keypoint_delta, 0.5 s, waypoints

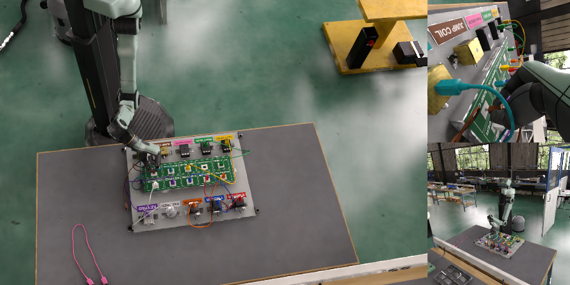R -128 1884 887, 17 78 -61, 98 -7 17, 0, tips 17 42 149, 22 69 151, 8 54 76, -14 52 67. Base. Camera 2754, 7 87 48, 100 -8 0

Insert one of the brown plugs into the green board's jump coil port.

R501503499504501502495502500t505520494i504478492m500500499r500499501 B500500500
